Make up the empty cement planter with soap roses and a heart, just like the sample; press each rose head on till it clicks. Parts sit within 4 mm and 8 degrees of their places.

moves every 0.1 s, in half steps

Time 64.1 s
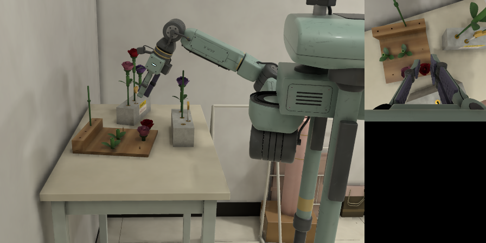C519 R467591596457589513528499596024e575573571

R444568439500506500500
R449568438
R452564443498504501500
R461554452498504501500
R472536466
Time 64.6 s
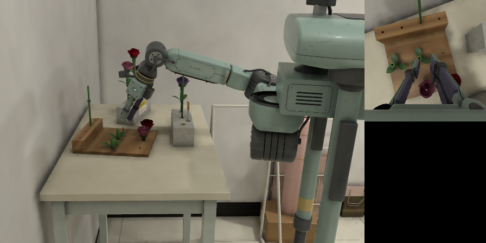C519 R454608581457589515532500595024e567578573

R485518481500502500500
R496506493
hold
hold
R500500500
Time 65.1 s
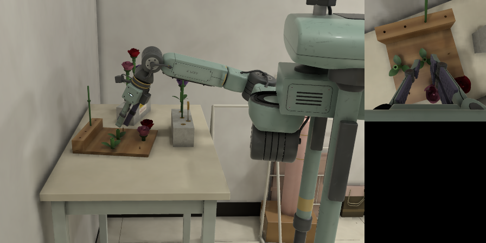C519 R452611578457589515533500594024e566578573

hold
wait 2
R492506503
R486514504
R482524505
R482530505
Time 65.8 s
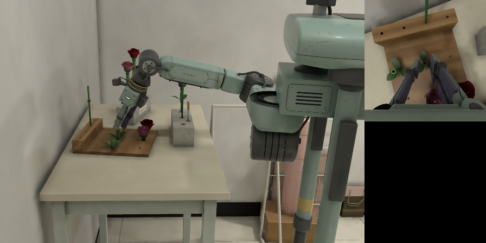C519 R449614579457589515533500594024e564579573

R486528504
R489522502
R496512501
hold
R501500502
R501500502500500500484
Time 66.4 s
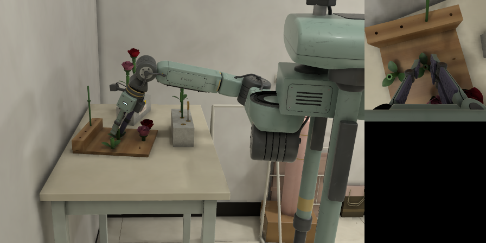C519 R447618580457589515533500594024e562582574

hold
hold
hold
hold
hold
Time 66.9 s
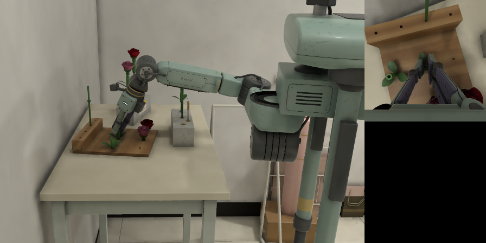C519 R447618580457589515533500594012e562582574

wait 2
R500486500
R500470500
R503446501
R507430503
R522422514500498500500
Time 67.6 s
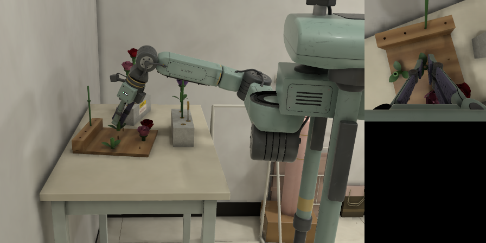C519 R448608580457589515533500594012e562577573

R538418525500496500500
R556420533500496500500
R563420537500496500500
R564422539500494500500
R566422540499494498500
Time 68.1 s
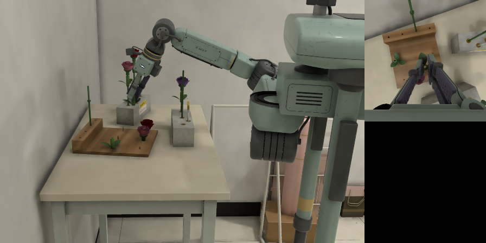C519 R462587588456589513529500596012e571569571

R566422540499494498500
R564422539
R564422539500496500500
R566422540502494499500
R563426537
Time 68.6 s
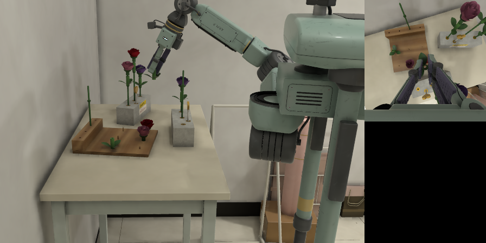C519 R479566599456589511524500597012e578561568

R557432534500496500500
R541450525
R528468517500498500500
R512486507
hold
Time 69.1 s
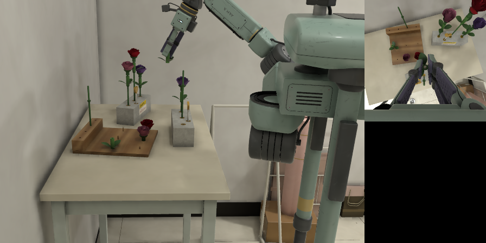C519 R489554605456589510522500598012e579556566

hold
hold
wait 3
R509500499
R520500494
R540502488
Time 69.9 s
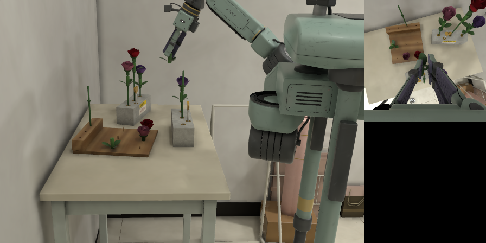C519 R492555604456589510522500598012e581556565

R555504485e544520494
R557502484
R546504486
R526510492e528504491
R511518498e519500492
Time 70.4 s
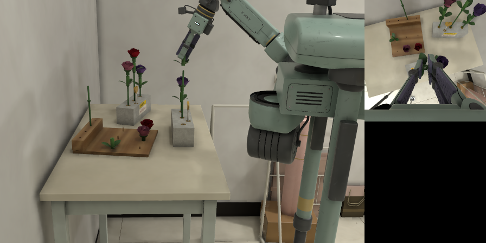C519 R503556601456589510522500598012e591560563

R500520500e514496493
R500518500e514498493
R500518500e511500495
R500520500
R499528498
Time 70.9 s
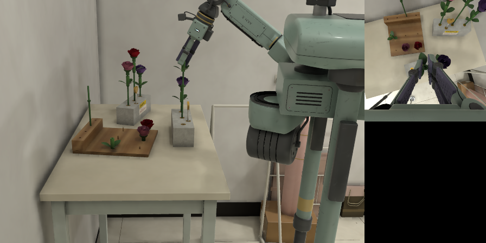C519 R503562601456589510522500598012e595560562

R501538497
R499546496
R499546496
R501536497
R501526497
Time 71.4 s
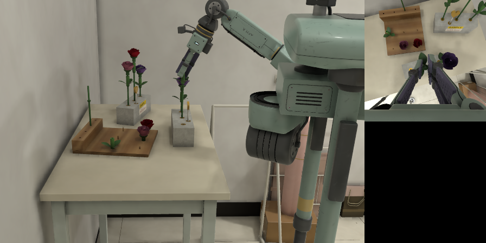C519 R503572600456589510522500598012e598567562

hold
hold
R500502500
hold
R500502500500500500511
hold
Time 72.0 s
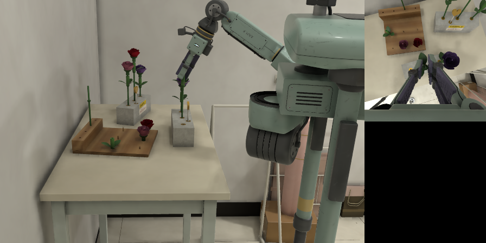C519 R503573600456589510522500598015e599568562

hold
hold
R500496500
R502484499
R503472498
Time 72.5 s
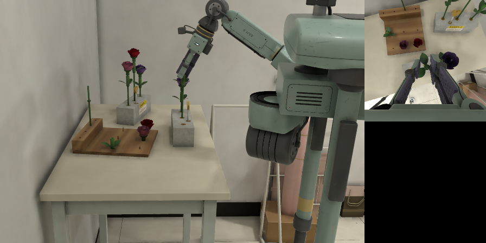C519 R503571600456589510522500598023e599567562

R500462500500502500500
R488462503500508500500
R461488510500516500500
R437520513500524500500
R421546512500532500500
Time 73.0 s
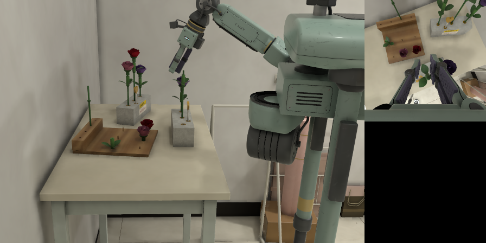C519 R494569602458589515535500594023e593561563

R420560506502538499538
R421572500502538499500
R428578497501536502500
R441588491501530502500
R456598484500524500500
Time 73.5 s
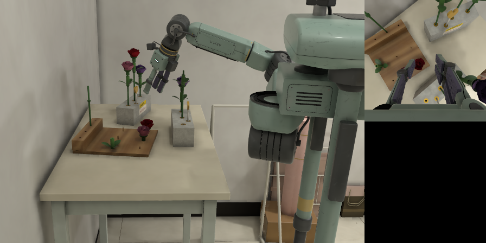C519 R476589601465590528562500579052e582561567

R471602481500518500500
R481594479500512500500
R489572483499506503500
R495544489501504502500
R499520496500502500500
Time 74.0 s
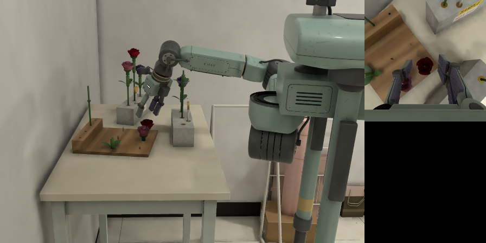C519 R472608597467589531568500573061e581568569

hold
hold
R500500500
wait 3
R500512500
R502526499
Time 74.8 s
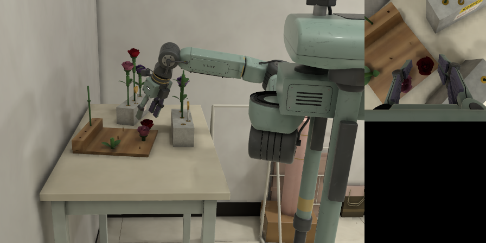C519 R472610597467589531568500573061e581568569

R498540501
R495546503
R495546503
R497534502
R498518501
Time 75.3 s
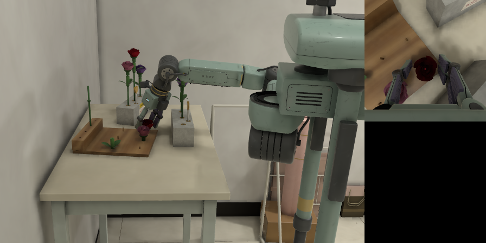C519 R471620597467589531568500573061e581573570

hold
hold
R500500500500500500472
hold
hold
hold
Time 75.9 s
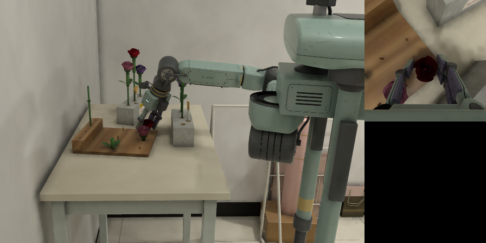C519 R471620597467589531568500573049e580574570

hold
hold
hold
hold
hold
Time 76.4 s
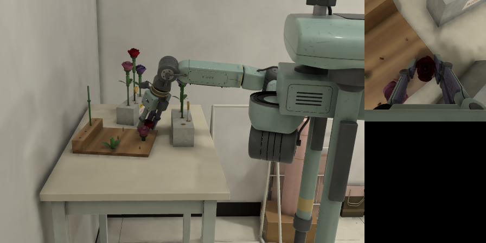C519 R471620597467589531568500573039e580574570

hold
hold
R500488500500500500494
R500472500
R501450502
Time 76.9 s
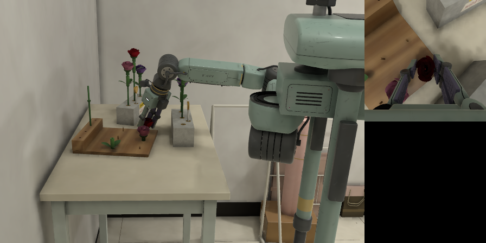C519 R471618597467589531568500573037e580572570

R503434501500498500500
R506422501500492500500
R510416501500486500500
R516408502500478500500
R522404500500472500500
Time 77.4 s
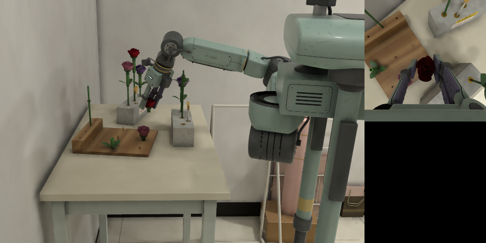C519 R473597597464589527561500579037e581565568

R523398502500470500500
R523402502500470500500
R523402502500470500500
R523404502500470500500
R520408501500472500500
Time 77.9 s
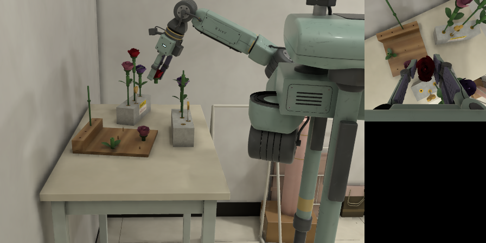C519 R479571598458589516537500593037e582558566

R517416501500474500500
R513440501499482498500
R510462501500488500500
R503482501500494500500
hold
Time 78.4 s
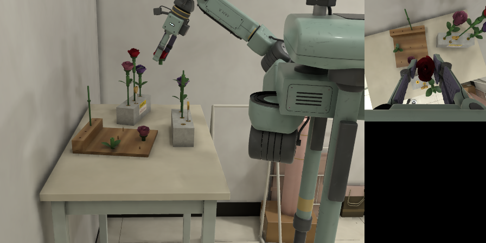C519 R482557598456589510522500598037e579553564

hold
hold
hold
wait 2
R516500502
R533500507
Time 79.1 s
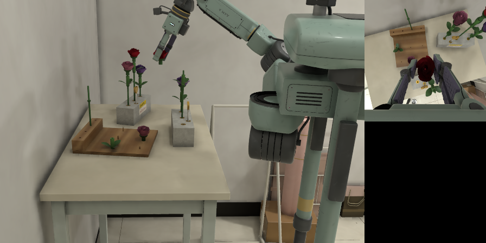C519 R483557598456589510522500598037e579553564

R560502510
R581504513
R583504512
R564504510
R535510505
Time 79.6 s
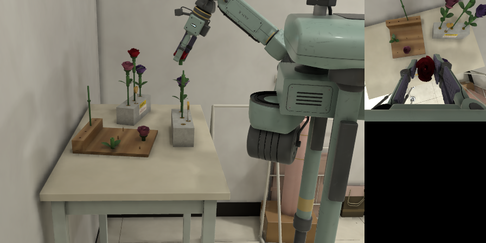C519 R501557601456589510522500598038e592557562

R511516502
R500520500
R500518500
R500514500
R500512500
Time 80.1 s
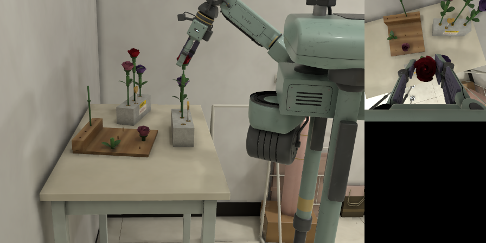C519 R503562601456589509522500598044e595560562

R500510500
R500508500
hold
hold
hold
R499504496501500502500
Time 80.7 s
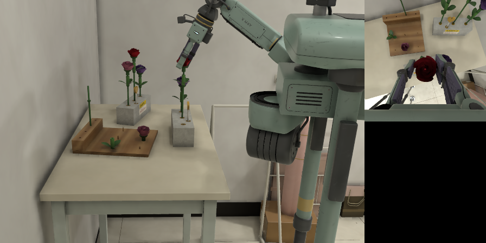C519 R502563601456589509522500598047e595561562

R499508491
R497514492
R498520497498500501500
R500522500
R501526502
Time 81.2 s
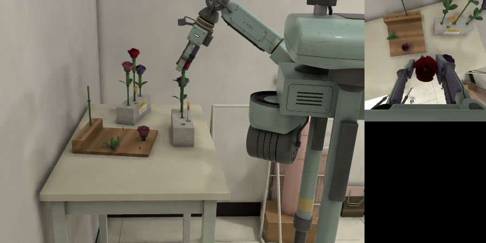C519 R502565600455589510522500598047e597563562

R498528504
hold
hold
R496518505
R497510507501500497500
